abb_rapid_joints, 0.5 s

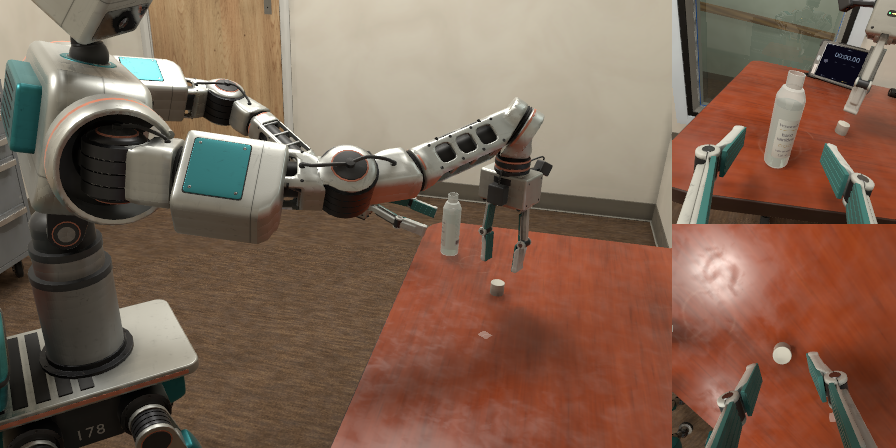R joints 96 28 -51 36 101 -127 -151, 772 -462 84, 0 0 -100, 30 -95 0, 56. L joints 97 -1 -109 71 -5 -31 -65, 750 -231 73, 65 -71 -25, -74 -68 0, 90. Torso joints 164. Camera -41 -1330 700, 42 80 -43, 89 -46 -1
T_ROB_R: MoveAbsJ [96.5,28.3,-50.6,35.8,101.2,-127.3,-151.5], vmax, fine, tool0;
T_ROB_R: g_MoveTo 55.7;
T_ROB_L: MoveAbsJ [96.7,-1.5,-109.1,70.7,-4.9,-30.5,-64.6], vmax, fine, tool0;
T_ROB_L: g_MoveTo 89.6;
Set_torso [163.9];

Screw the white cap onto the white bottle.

T_ROB_R: MoveAbsJ [93.9,28.3,-50.5,36.0,98.8,-123.3,-153.7], vmax, fine, tool0;
T_ROB_L: MoveAbsJ [95.0,-7.9,-109.0,58.0,-7.7,-23.3,-64.9], vmax, fine, tool0;
T_ROB_L: g_MoveTo 69.6;
